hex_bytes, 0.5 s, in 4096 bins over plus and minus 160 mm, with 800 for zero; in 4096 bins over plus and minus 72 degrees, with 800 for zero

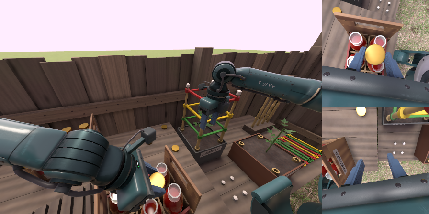R 195 282 349, -1 100 0, 86 1 51, 54. L -13 316 149, 50 83 23, 40 1 -92, 45. Base. Camera 564, 0 50 87, 100 0 0

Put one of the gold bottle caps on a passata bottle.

80080080080080080081B8398897FD7D97FC842AF3800800800
